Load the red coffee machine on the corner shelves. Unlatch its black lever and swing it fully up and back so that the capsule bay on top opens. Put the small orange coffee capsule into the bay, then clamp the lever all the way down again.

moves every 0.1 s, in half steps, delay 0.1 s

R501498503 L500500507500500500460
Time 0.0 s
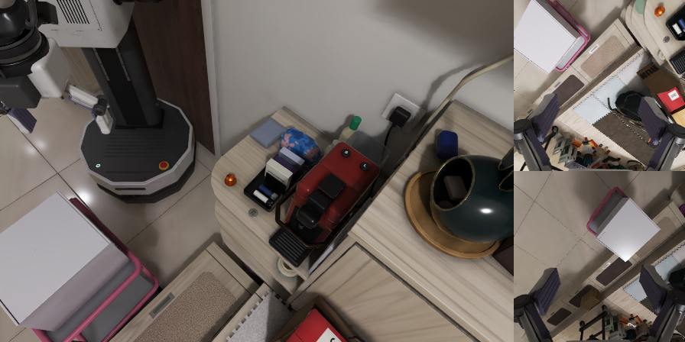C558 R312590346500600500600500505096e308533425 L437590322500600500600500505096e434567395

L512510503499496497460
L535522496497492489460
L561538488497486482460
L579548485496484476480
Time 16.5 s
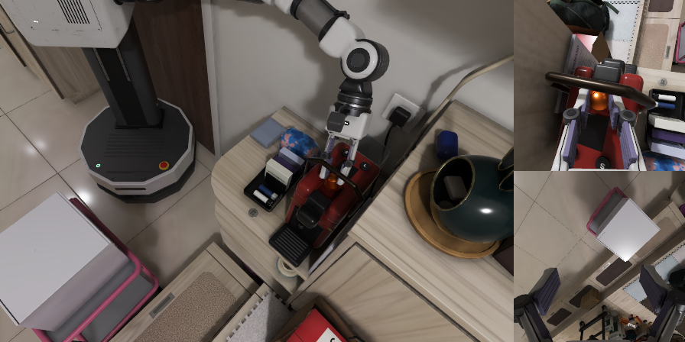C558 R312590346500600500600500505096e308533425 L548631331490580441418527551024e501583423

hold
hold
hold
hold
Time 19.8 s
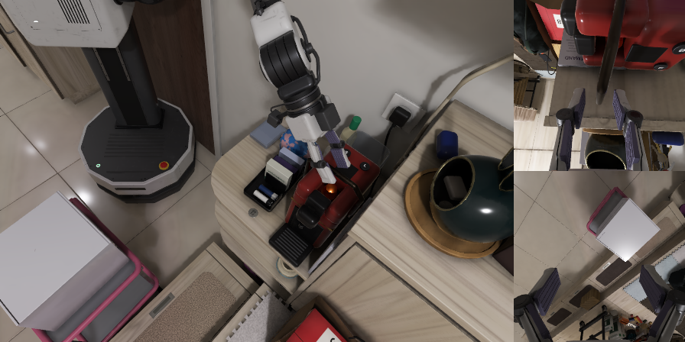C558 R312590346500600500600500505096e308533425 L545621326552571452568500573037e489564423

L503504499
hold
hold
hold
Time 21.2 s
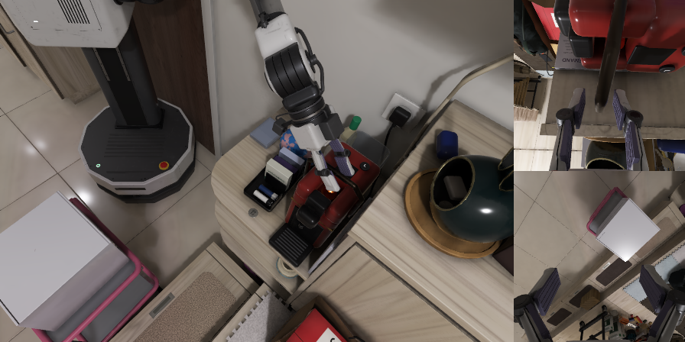C558 R312590346500600500600500505096e308533425 L547622325552571452568500573031e489565422

hold
hold
hold
hold
L490498497502500497500
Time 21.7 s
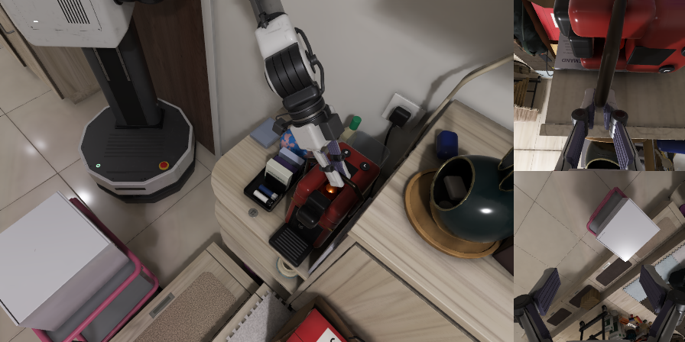C558 R312590346500600500600500505096e308533425 L547622325552571452568500573010e489565422

L479502485507500492500
L464510471513500487500
L451522457518500483500
L446534451522500478500
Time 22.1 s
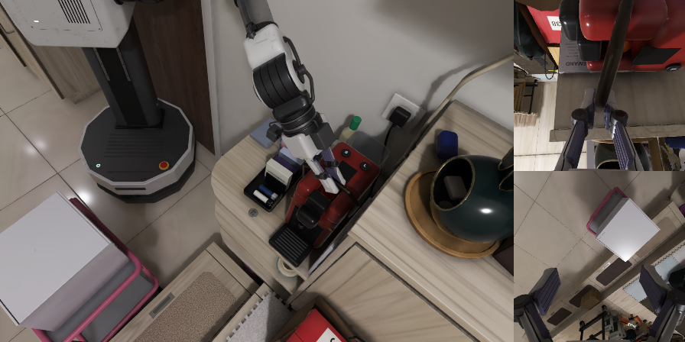C558 R312590346500600500600500505096e308533425 L542625319558570459567488574010e482567414

L447546452525500478500
L451554457522502478500
L457562463522502478500
L463566468522502478500
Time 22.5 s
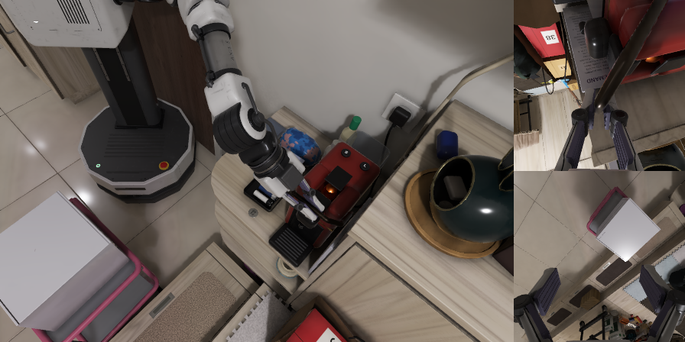C558 R312590346500600500600500505096e308533425 L533636310569566471563465570010e470579398

L470568477521502480500
L477560484519502484500
L484550492514502488500
L488536497510502492500
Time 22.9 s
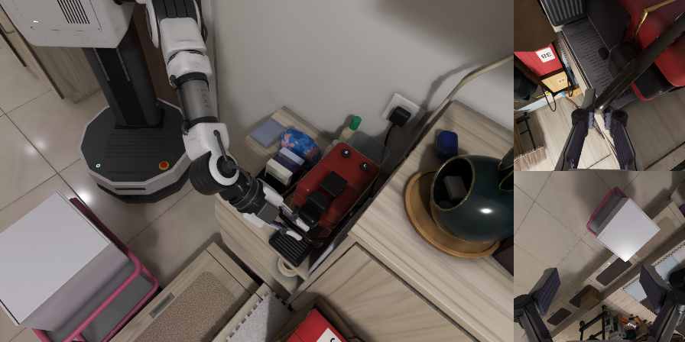C558 R312590346500600500600500505096e308533425 L530648306577560480557448564010e464593390

L491526499507502492500
L493516500505502496500
L492506502
hold
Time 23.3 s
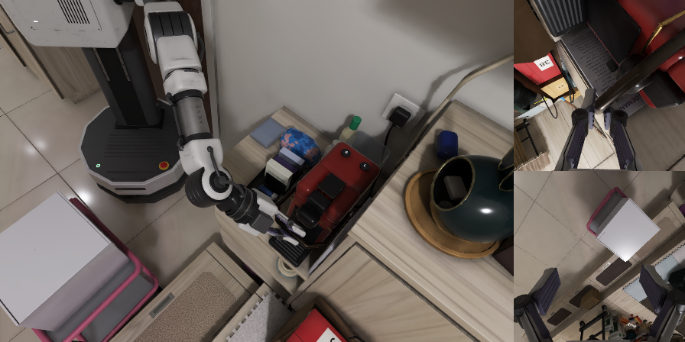C558 R312590346500600500600500505096e308533425 L529652306579558482555444562009e463598388

hold
hold
L492502502501502503531
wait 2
L498496503500500500500
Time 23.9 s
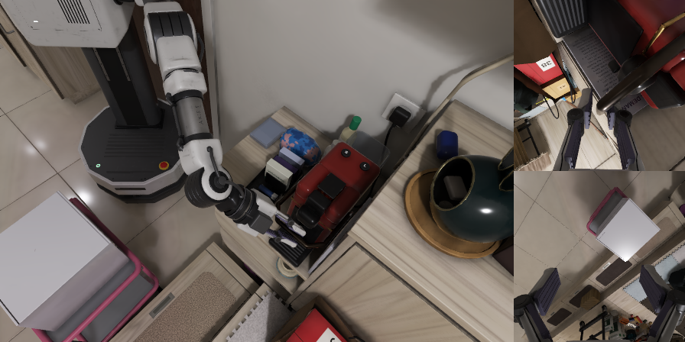C558 R312590346500600500600500505096e308533425 L528652305579559481556444561039e462598388

hold
R498498503
L489490507
L470476510
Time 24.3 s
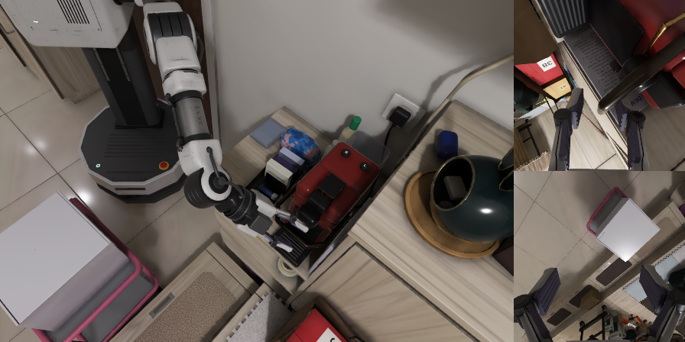C558 R312590346500600500600500505096e308533425 L529652305579559482556444561041e462597388

L454460514
L451446515
R498498503 L457436514
L463424511
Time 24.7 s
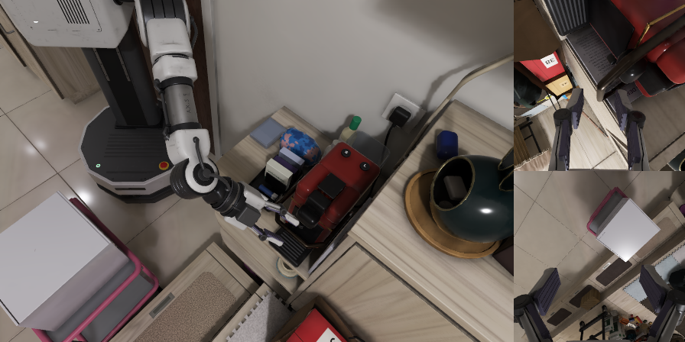C558 R312590346500600500600500505096e308533425 L521644307579559481556444561041e459584391

L470424510
L476434509
L484456507
L492478505
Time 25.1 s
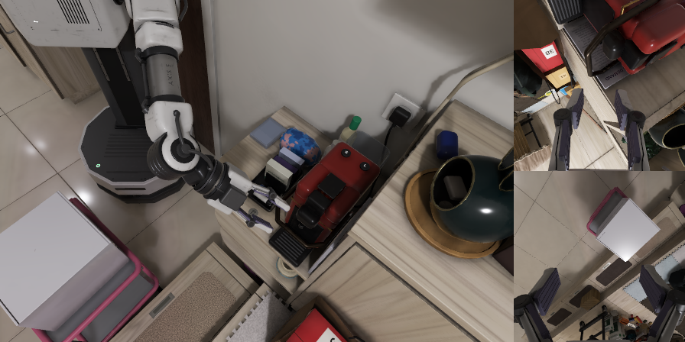C558 R312589346500600500600500505096e308533425 L515631309579559481556444561041e456576394

hold
hold
hold
hold
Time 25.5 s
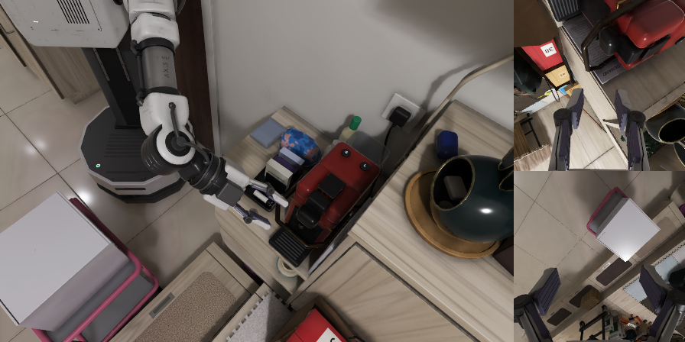C558 R312590346500600500600500505096e308533425 L515629309579559481556444561041e456576394

hold
hold
hold
hold
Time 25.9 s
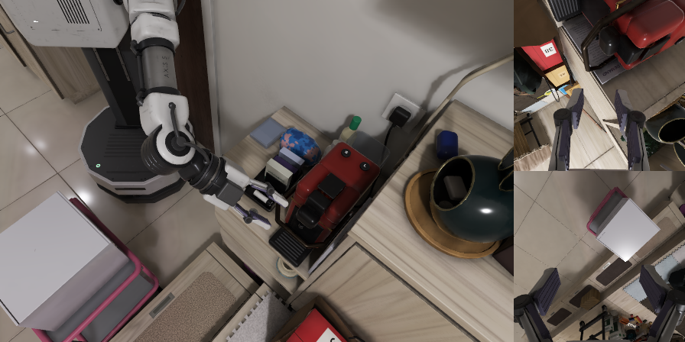C558 R312589346500600500600500505096e308533425 L515629309579559481556444561041e456576394

hold
hold
hold
hold
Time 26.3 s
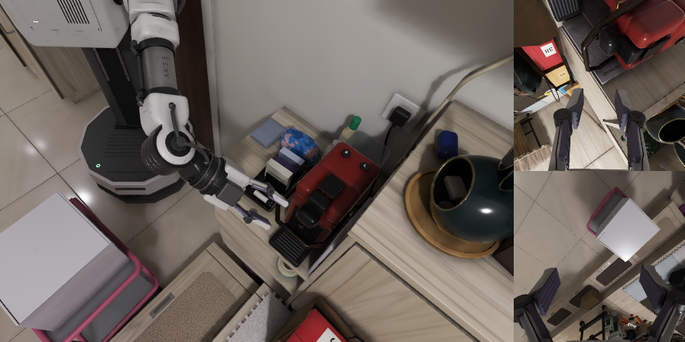C558 R312590346500600500600500505096e308533425 L515629309579559481556444561041e456576394

done
